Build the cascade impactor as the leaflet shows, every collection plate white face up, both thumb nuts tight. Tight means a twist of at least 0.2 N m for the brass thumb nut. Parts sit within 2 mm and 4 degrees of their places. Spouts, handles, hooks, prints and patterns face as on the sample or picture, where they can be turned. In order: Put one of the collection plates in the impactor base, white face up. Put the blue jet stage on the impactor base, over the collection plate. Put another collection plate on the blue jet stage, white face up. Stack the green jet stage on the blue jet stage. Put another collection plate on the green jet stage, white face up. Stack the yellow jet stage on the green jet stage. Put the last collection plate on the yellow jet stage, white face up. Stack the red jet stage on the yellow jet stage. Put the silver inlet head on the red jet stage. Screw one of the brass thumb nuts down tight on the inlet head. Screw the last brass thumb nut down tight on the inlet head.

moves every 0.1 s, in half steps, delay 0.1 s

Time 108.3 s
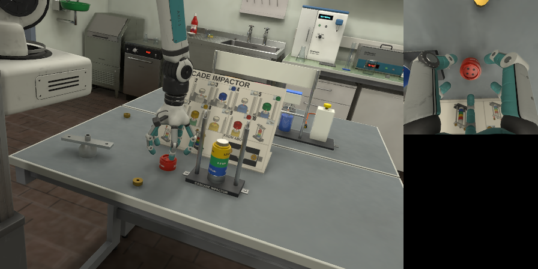C523 R489613486500600500478500598091t500446646i551483646m531543646r469543646l449483646e462456459

R502532499t500505500i496501500m497496500r503496500l504502500
R500540500t500508500i492503500m495494500r505493500l508503500
R500540500t500510500i490504500m494492500r506491500l510503500
R499530498t500511500i489504500m493491500r507491500l511503500
R499518498t500511500i489503500m494491500r507491500l511503500
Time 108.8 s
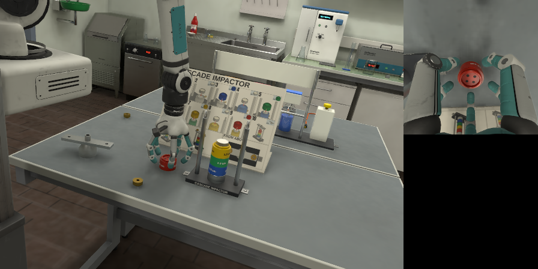C523 R489623486500600500478500598071t500457646i542487646m526535646r475535646l458487646e466463463

Rt500511500i489503500m494491500r507491500l511503500
Rt500504499i494502499m497495499r503495499l506502499
Rt500514495i480507492m488483492r512483492l520507492
Rt500501500i499500500m500500501r499500500l501500500
Rt500503500i494502499m497496499r503496499l505502499
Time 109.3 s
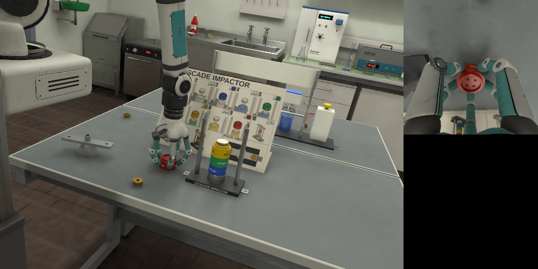C523 R489624486500600500478500598050t500467645i532490645m520527645r481526645l469490645e466464463

Rt500513495i480506491m489485492r512484492l518506492
Rt500523488i467511481m480473482r520473482l532511482
Rt500523488l531510482
Rt500520490i471509484m483476485r518476484l528509484
Rt500519491i472508485m484477486r517477485l527509485
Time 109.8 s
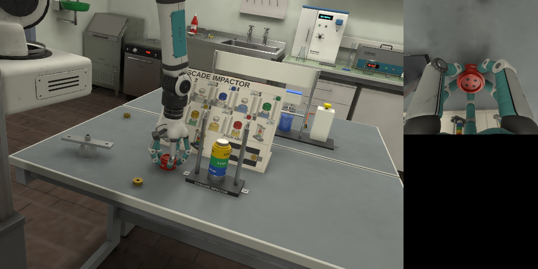C523 R489624486500600500478500598048t500468645i531491645m519526645r481526645l470490645e466464463

R499496498r517478486l526508486
R499484498t500518492i472507486m484478487
R499468496i473507486
R495446487501504502500m485478487r516478487l525508487
R491430471501510502500
R486422443500516500500
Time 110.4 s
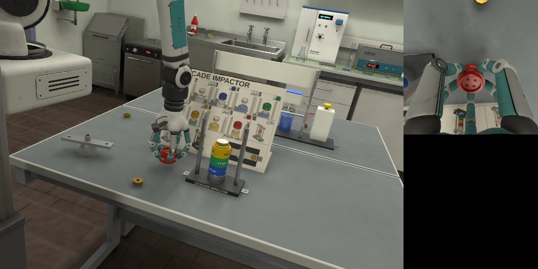C523 R488613483500600500482500598048t500468645i531490645m519526645r481526645l470490645e462455458

R484426416500522500500
R500432401498528501500
R524436398498530501500
R551440405498530501500
R571446414500532500500
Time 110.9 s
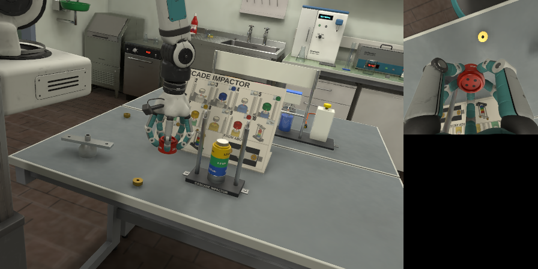C523 R492595459500600500506500600048t500468645i531490645m519526645r481526645l470490645e457439438

R587450427498530501500t500517492i474507487m485479488r515479488
R595452441498528501500
R593460463498524501500
R582468485499520498500
R564480516499514498500
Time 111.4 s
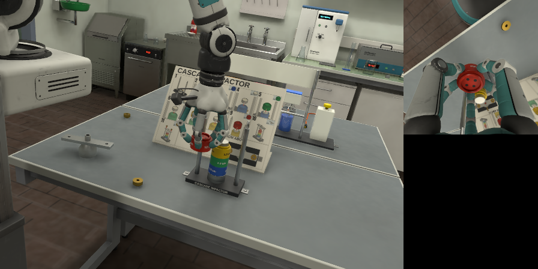C523 R515584446499600500530500595048t500468645i531490646m519526645r481526645l470490645e460438427

R547488542499510498500
R532496560
R526498567
R522498567500500500500
R520498561
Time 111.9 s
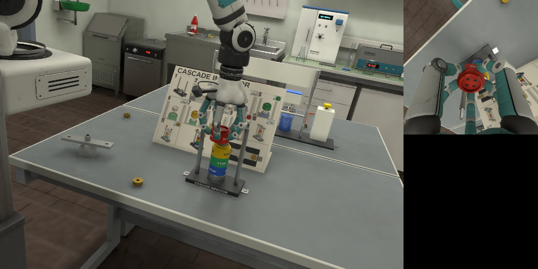C523 R525583461500600500534500594048t500468645i531490646m519526645r481526645l470490645e464443434

R516498545
R510498531
R503496514
R499498503
hold
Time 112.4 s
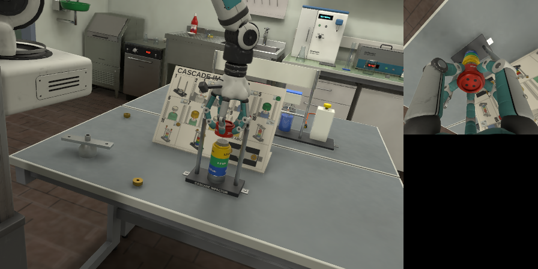C523 R527583469500600500534500594048t500468645i531490646m519526645r481526645l470490645e466445438

hold
R500510500t500518492i473506486r516479487
R499520503
R499528503
R500530500
R499526498
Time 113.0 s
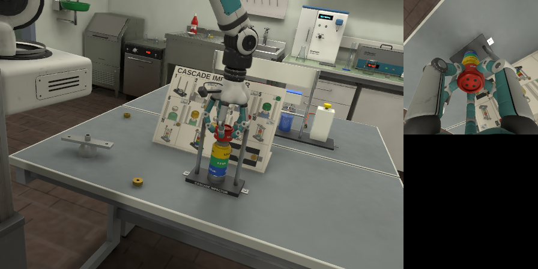C523 R528588470500600500534500594048t500468645i531490645m519526645r482526645l470490645e468449439

R499518498
R497512499m485479488l525507488
R497510499
hold
hold
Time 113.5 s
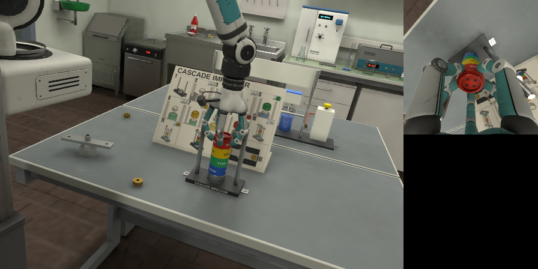C523 R528592470500600500534500594048t500468645i531490645m519526645r482526645l470490645e470451440

hold
Rt500509497i486504495m492489495r508489495l513503495
R497500499500498500500t500499500i499500500m500499500r500499500l501500500
Ri501500500m500501500r500501500l499500500
Rm500501500r500501500
Rt500500499r500501500
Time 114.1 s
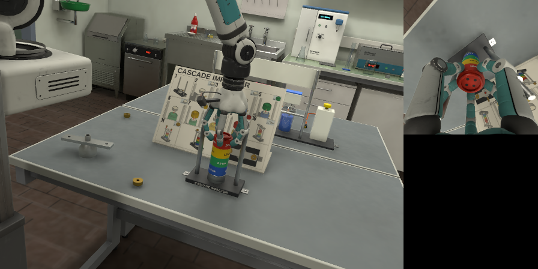C523 R528592470500600500533500594052t500466646i533489646m520528646r481528646l468490646e470451440

Rt500499500i500499500m501500500l499500500
Rt500495500i504498500m503504500r497504500l495498500
Rt500492501i508497500m505507500r495507500l492497500
R499490498t500496500i504499500m502504500r497504500l495498500
R499474498t500499501m501501501l498499501
R496462491r500499501
